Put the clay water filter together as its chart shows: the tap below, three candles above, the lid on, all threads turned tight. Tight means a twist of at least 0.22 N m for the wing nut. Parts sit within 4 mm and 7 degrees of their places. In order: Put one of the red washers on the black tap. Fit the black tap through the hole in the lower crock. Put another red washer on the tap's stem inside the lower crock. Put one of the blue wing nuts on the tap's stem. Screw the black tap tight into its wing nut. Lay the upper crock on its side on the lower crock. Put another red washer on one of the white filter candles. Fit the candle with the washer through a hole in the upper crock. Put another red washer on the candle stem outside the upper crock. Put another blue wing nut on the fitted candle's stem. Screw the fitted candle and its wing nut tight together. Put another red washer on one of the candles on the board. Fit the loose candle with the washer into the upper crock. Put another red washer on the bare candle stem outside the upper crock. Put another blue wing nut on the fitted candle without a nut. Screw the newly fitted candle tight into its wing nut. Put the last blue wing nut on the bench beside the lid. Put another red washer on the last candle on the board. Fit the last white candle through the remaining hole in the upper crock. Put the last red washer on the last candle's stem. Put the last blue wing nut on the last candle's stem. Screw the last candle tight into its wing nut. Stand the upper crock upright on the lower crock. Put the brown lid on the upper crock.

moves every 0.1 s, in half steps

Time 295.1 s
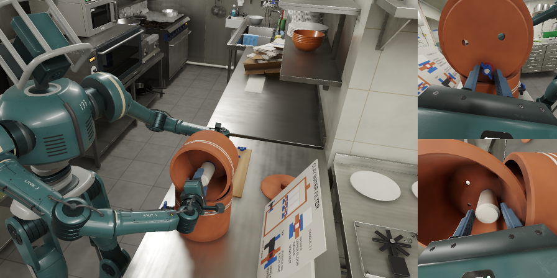C531 R500676481521507597520597489058e419654408 L508678510477494403408534519034e448678584

R493500429 L509488547505500499500
R487496416502500504500 L506474545511500497500
R476492407 L495446544525500489500
R463488404 L486426547538500483500
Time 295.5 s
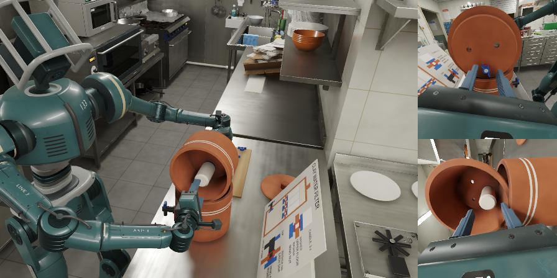C531 R496675463521506598517598491059e414653399 L508670520478508403410536524041e448670591

R442488406500500500500 L481430561553500477500
R426498405e425490414 L482452575560500477500
R421504410e424488423 L485482589563502476500
R427502418e427492439 L491510603564504477500
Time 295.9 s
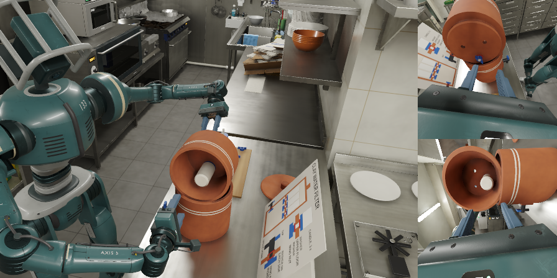C531 R481674443522506597517598490059e399651381 L504662537483553417416537540041e444652603

R444502437e445496459 L493540614562504481500
R461502456 L496562618560504484500
R478500478 L497578616557502485500
L499586613554502487500
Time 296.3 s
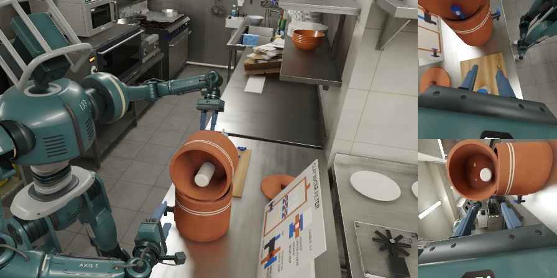C531 R474674435522506597517598490059e390651375 L504673559490582443420528554041e440651605

R500500500 L497590607548504489500
L500594602546504490500
L499598597544502491500
L499600592542500492500
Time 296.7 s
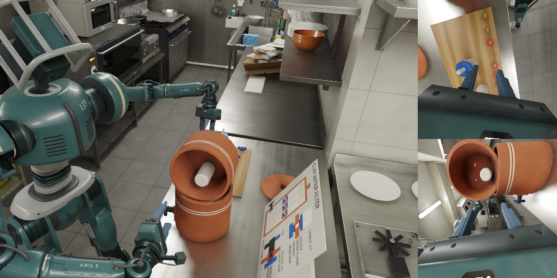C531 R474674435521506598517598491059e390651375 L504695583497597478423512563041e434654607

L498596582536502493500
L499588569531502495500
L499570550523500497500
L500550532515500497500
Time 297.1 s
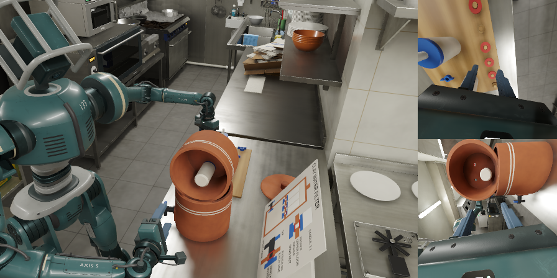C531 R474674435521506598517598491059e390651375 L504712596500600498424501565041e430655608

L499526518
L499508506503500499500
hold
hold
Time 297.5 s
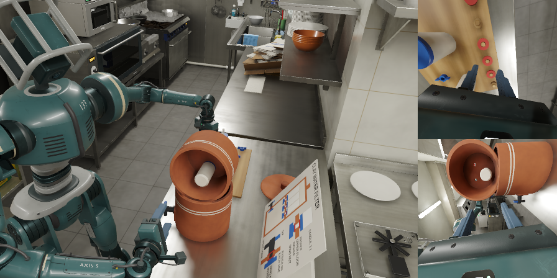C531 R474674435521506598517598491059e390651375 L504714597501600500424500565041e429655608

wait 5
R500502500
hold
hold
hold
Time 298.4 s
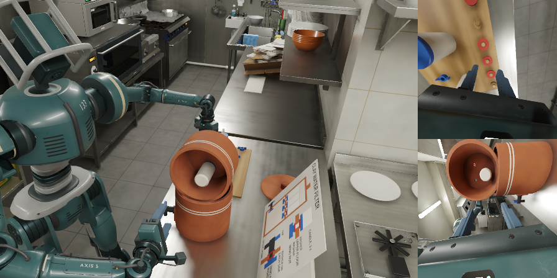C531 R474675435521506598517598491059e390651375 L504714597501600500424500565041e429655608

L500518500
L499536497
L499548497
L498550499
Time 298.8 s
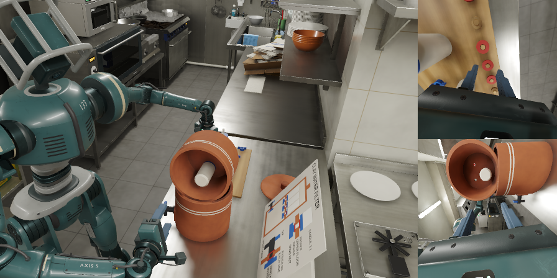C531 R474675435521506598517598491059e390651375 L503720597500600500424500565041e430656607

L498544499
L500534500
L500518500
hold
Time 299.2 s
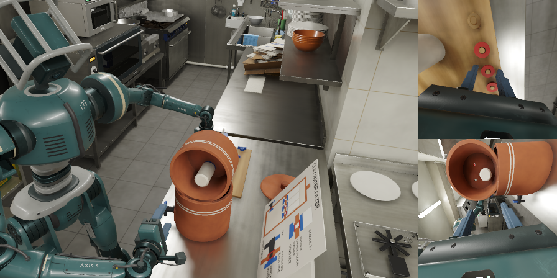C531 R474675435521506598517598491059e390651375 L503728596500600500424500565041e431657606

hold
hold
L500500500500500500460
hold
hold
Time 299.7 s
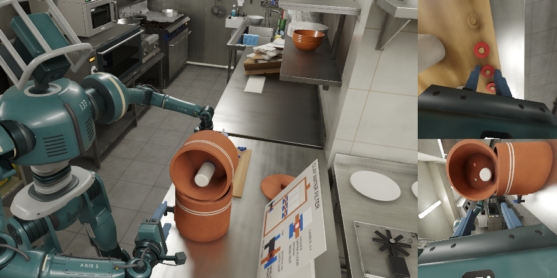C531 R474675435521506598517598491059e390651375 L503728596501600500424501565027e430657606

hold
hold
hold
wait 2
L500480500
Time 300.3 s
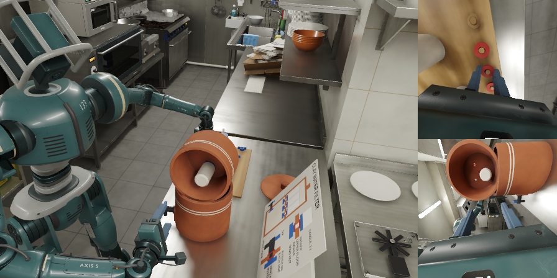C531 R474675435521506598517598491059e390651375 L503727596500600500424500565026e430657606

L500456496
L497438482499498497500
L499428469499496495500
L511410462499496490500
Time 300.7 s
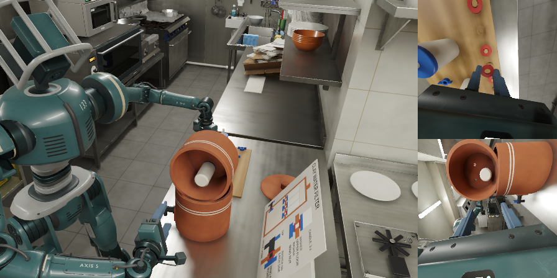C531 R474675435521506598517598491059e390651375 L503713592504600499423503563026e428655608

L525392461498494487500
L535386479500498493500
L545390506501502503500
L562420541502504508500
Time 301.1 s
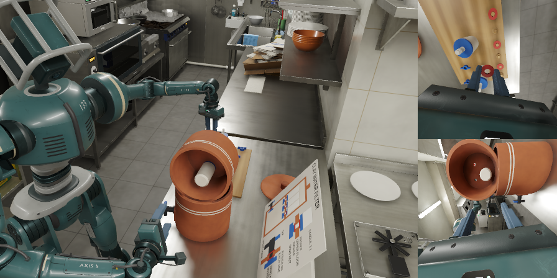C531 R474675435521506598517598491059e390651375 L512690590507600499423506563026e435650608

L576452568503504511500
L575486574501504510500
L562508564
L537528540
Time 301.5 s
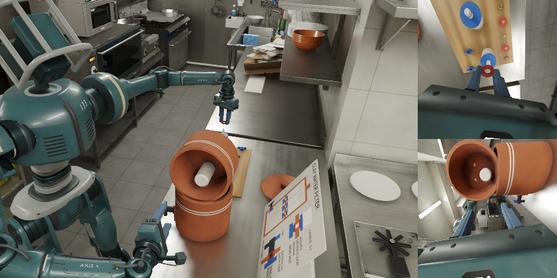C531 R474675435521506598517598491059e390651375 L525687603501600499424501565026e450636604

L515538518
L503530506
L501512503500500500500
hold
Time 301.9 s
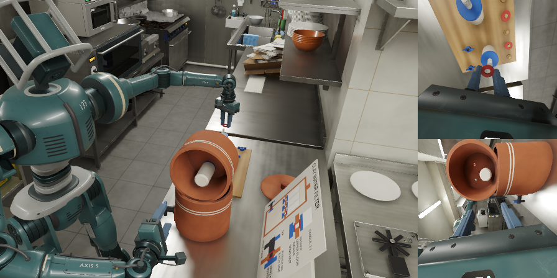C531 R474675435521506598517598491059e390651375 L527692605501600500424501565026e452634603

hold
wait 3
L492510498
L486518496
R500500500 L489514496
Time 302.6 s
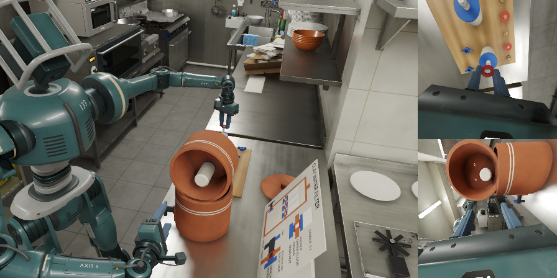C531 R474675435521506598517598491059e390651375 L526694605501600500424501565026e450636604

L497506498
hold
hold
hold
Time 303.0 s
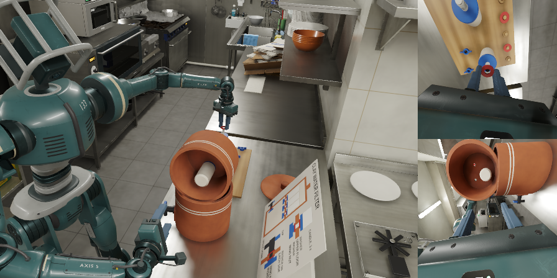C531 R474675435521506598517598491059e390651375 L525695605501600500424501565026e450636604

L500504500
L500508500
L500512500
L500512500
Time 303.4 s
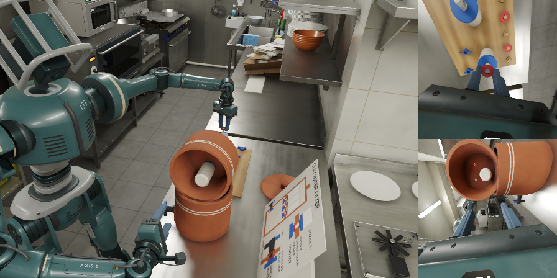C531 R474675435521506598517598491059e390651375 L525697605501600500424501565026e450636604

L500512500
L500510500
L500510500
L500512500
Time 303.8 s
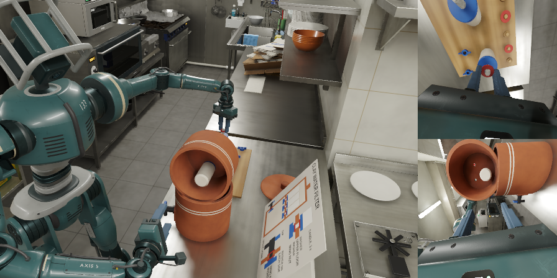C531 R474675435521506598517598491059e390651375 L525699605501600500424501565026e450636604

L500512500
L500510500
L500510500
L499512502
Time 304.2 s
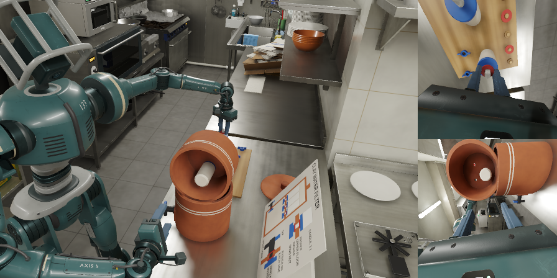C531 R474675435521506598517598491059e390651375 L525702605501600500424501565026e450636604

L501512503
L502510501
L501510498
L500510500
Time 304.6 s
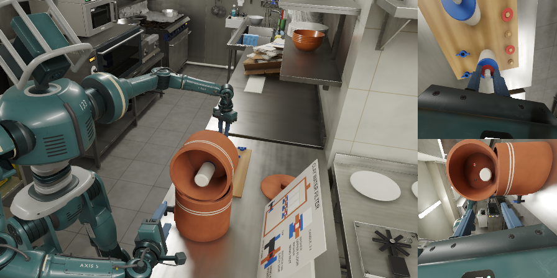C531 R474675435521506598517598491059e390651375 L525704605501600500424501565026e451635603

L500506500
hold
hold
L500502500500500500540
L500502500500500500540
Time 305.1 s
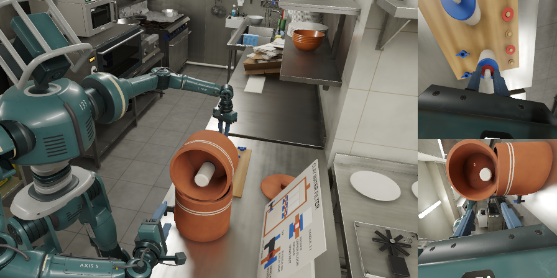C531 R474675435521506598517598491059e390651375 L525704605501600500424501565026e451635603

L500502500502500501540
hold
hold
hold
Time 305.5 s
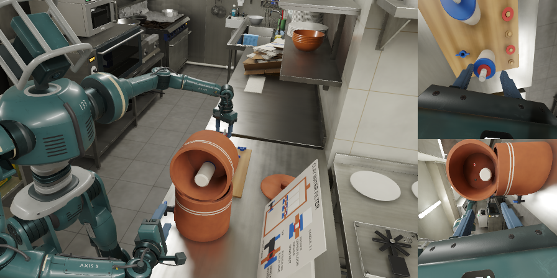C531 R474675435521506598517598491059e390651375 L525704605501600500424500565060e451635603

hold
hold
L500510500
L498528499
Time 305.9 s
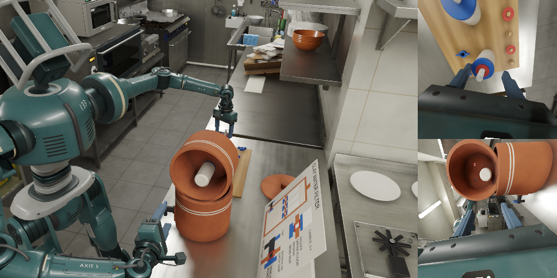C531 R474675435521506598517598491059e390651375 L525705604501600500424501565068e451634603

L496542502
L490554508
L485558514
hold
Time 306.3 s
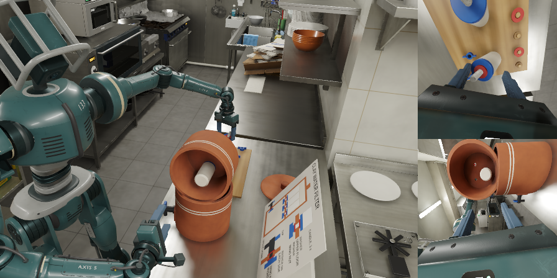C531 R473675434521505598517598491059e390651375 L529707601507600497425507565070e453632602

L470550524506498513460
L469548526508498514460
L467548525509500517460
L466550526510500518460
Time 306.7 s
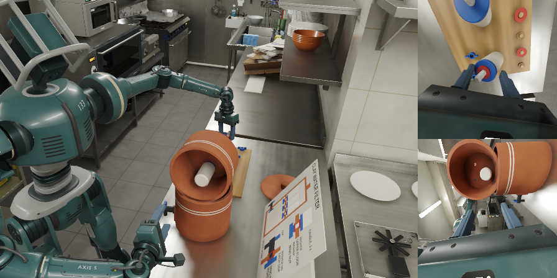C531 R473675434521505598518598491059e390651375 L529706601509599495425510565052e453633602

L466554526512498519460
L467556525510498518460
L468556523510498518460
L468556523510498518460
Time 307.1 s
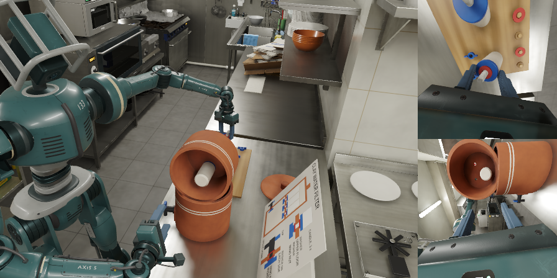C531 R473675434521505598518598491059e390651375 L529706602508600495425509565049e453633602

hold
L469556526510498515500
hold
hold
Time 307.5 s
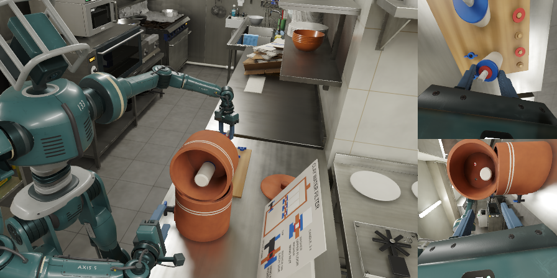C531 R473675434521505598518598491059e390651375 L529706602508600495425509565049e453633602

hold
hold
hold
hold
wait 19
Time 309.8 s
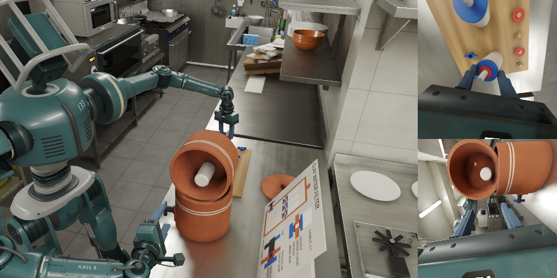C531 R473675434521505598518598491059e390651375 L529706602507600496425508565047e453633602

hold
hold
hold
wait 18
R487504499497502489512 L469538521
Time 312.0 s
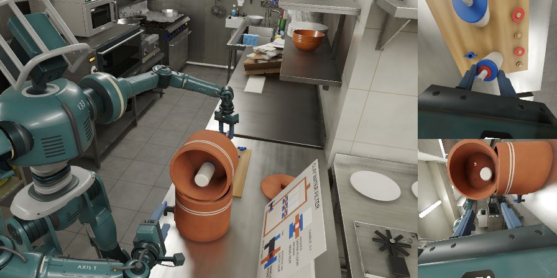C531 R473675434521505598518598491059e390651375 L528706602507600496425508565046e453633602

R461506491495506474500 L466516519509500517500
R431506483492510458500 L454500510504510521460
R413506475489510447500 L443486490498522524490
R397510466487512439500 L425474458488534528463
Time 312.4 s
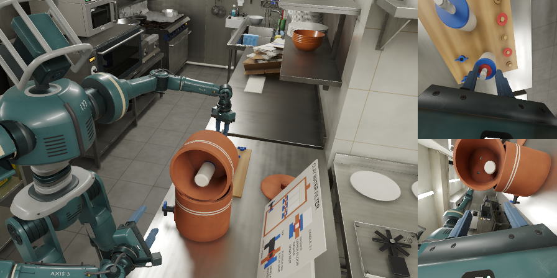C531 R460676431528504596544588484071e372653368 L521704603496600496429500571037e448638605

R389510463486514436500 L414462429480540526500
R387510464483514437500 L407468413472538521500
R387510464479514437500e374478498 L405480405468534516500
R388510465477514436500e381464505 L408488400464528509500
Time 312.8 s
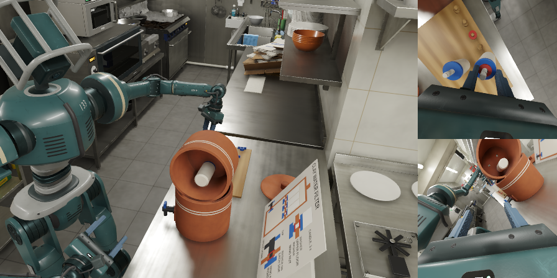C531 R436678423540500592576557467071e344652365 L502697586480596482450506587036e439647607

R388510465477516436500e392456511 L410494396462526506500
R395510466478514443500 L412498397462522501500e442548501
R407510469478514450500 L413500396463520499500
R428506476482510459500 L415500395464520498500
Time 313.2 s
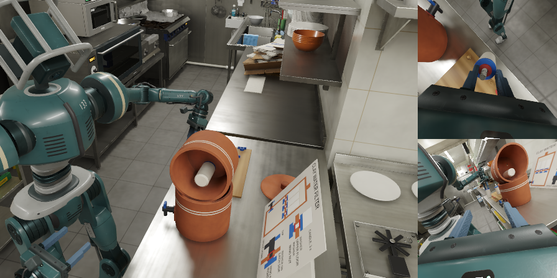C531 R413679416549497587586515452071e323641368 L483697564474589462465529589036e427658607

R450506482487508471500 L415500395464520498500
R476504490493504484500 L418498394467518497500
L421498394470516496500
L422496392474516497500
